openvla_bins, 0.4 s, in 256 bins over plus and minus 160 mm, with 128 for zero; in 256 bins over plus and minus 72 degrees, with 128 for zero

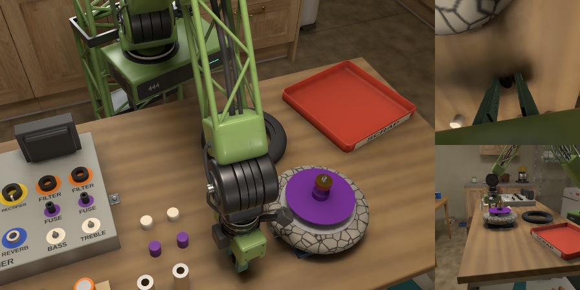R 36 220 850, 0 69 73, 42 66 -62, 29. Base. Camera 769, 0 -68 -73

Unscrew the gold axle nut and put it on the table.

130 112 112 128 129 130 102 128 128 128
